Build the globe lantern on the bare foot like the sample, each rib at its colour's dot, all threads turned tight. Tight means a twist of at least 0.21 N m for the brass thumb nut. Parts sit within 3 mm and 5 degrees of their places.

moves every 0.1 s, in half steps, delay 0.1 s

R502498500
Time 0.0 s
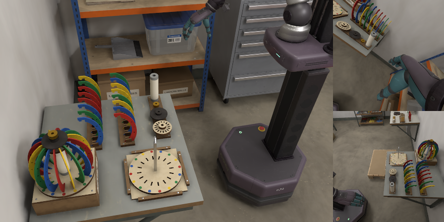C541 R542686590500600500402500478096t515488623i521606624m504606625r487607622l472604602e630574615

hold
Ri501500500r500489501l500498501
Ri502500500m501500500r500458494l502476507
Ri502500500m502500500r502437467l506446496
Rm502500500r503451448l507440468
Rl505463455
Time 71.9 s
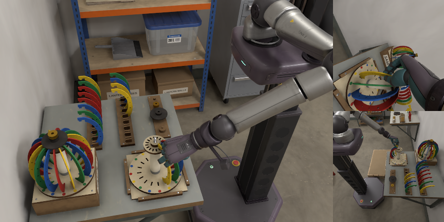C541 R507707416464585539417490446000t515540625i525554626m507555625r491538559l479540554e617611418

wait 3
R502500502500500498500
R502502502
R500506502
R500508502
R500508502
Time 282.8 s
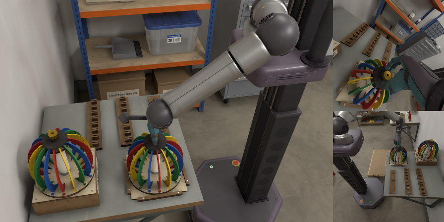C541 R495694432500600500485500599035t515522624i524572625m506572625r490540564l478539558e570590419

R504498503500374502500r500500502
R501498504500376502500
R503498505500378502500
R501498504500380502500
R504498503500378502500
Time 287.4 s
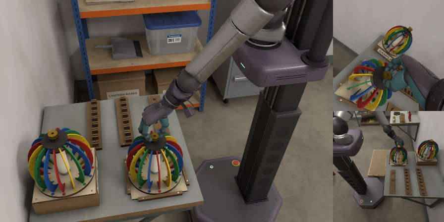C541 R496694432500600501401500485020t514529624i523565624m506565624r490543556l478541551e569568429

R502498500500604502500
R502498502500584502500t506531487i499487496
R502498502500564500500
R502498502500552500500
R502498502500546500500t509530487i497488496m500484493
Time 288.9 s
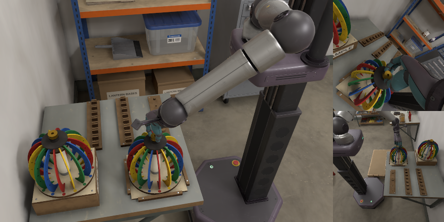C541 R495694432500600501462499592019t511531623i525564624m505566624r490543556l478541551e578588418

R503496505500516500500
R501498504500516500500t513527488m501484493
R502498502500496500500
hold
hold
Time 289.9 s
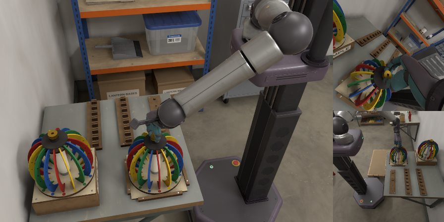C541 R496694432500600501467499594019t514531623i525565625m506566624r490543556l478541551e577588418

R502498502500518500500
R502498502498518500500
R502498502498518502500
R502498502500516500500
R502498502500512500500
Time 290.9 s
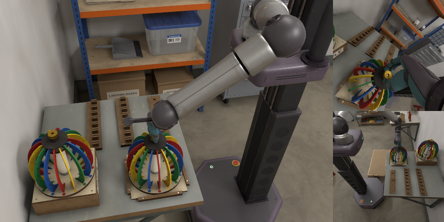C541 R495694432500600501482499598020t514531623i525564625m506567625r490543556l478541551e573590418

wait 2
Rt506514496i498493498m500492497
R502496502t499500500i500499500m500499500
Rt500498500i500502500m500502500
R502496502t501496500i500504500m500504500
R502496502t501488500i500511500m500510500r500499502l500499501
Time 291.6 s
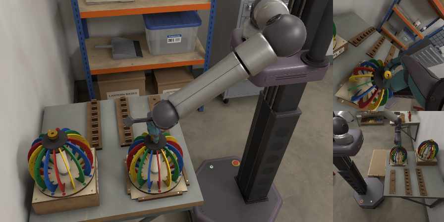C541 R495694432500600501481499598023t514529624i526566625m506569625r490543556l478541551e574590418

R502492502t501485500i499515500m500515500r500497503l501497503
R502480502t500489500i498510500m500508500r500498506l501498505
R503462505i498503500m500501500r500499504
R509436507
R516416513r500500502l500500502
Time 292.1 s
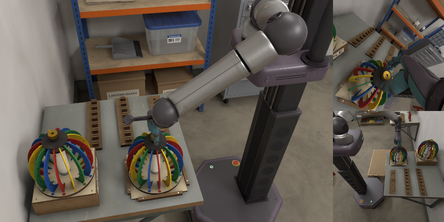C541 R495691432500600501481499598051t515514624i524580625m506581625r490540561l479539556e574588419

R533408523t500500501r500500502
R547412534r500500502l500500502
R553430536r500500502
R548448532r500500502l501500502
R531470521r500500502
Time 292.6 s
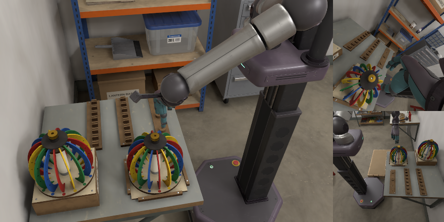C541 R502673436500600500481499598050t515514625i524579625m506579625r490540564l478539558e583573423

hold
hold
hold
hold
hold
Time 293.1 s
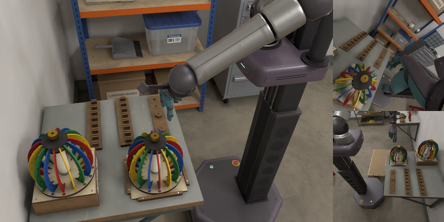C541 R506670439500600501481499598050t515514625i524579625m506579625r490540566l479539560e587570425

hold
hold
hold
hold
hold
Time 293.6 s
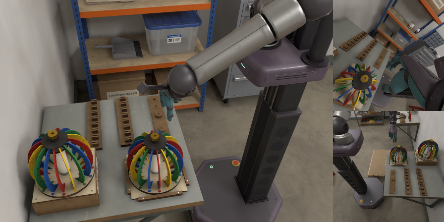C541 R506670439500600501481499598050t515514625i524579625m506579625r490540566l479539560e587570425

hold
hold
hold
hold
hold
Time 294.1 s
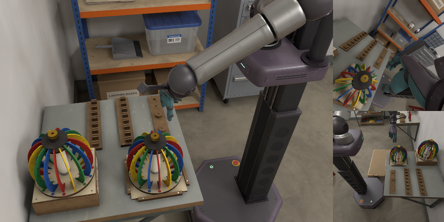C541 R506670439500600501481499598050t515514625i524579625m506579625r490540566l479539560e587570425

done
